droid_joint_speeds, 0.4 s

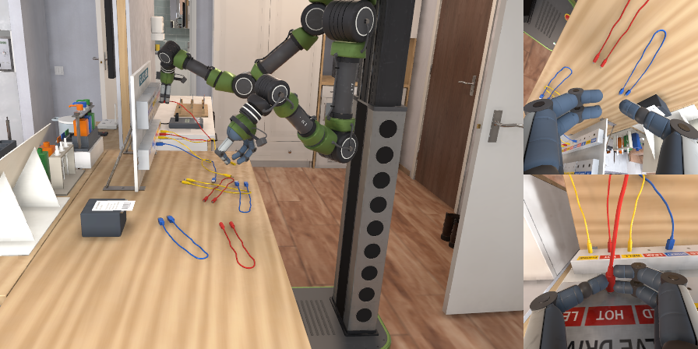R joints 16 39 76 -35 -93 -116, 683 -452 1050, 12 1 -99, -7 100 0, 5, tips 0 -11 127, 12 11 130, -12 10 130. L joints 34 -6 136 11 -87 -162, 423 367 1033, 22 -26 -94, 76 64 0, 20, tips 0 19 130, 12 -18 131, -12 -18 130. Torso joints 687. Base. Camera 488 1662 1429, -11 -94 -31, -99 10 5

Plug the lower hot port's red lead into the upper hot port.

[-0.02, 0.09, -0.17, -0.01, 0.06, 0.06, 1.00, 0.000, 0.019, -0.020, 0.000, -0.018, -0.015, 0.000, -0.019, -0.015, -0.01, 0.01, -0.01, -0.01, 0.00, 0.01, 0.83, 0.000, 0.000, 0.000, 0.000, 0.000, 0.000, 0.000, 0.000, 0.000, 0.000, 0.000, 0.000, 0.000]
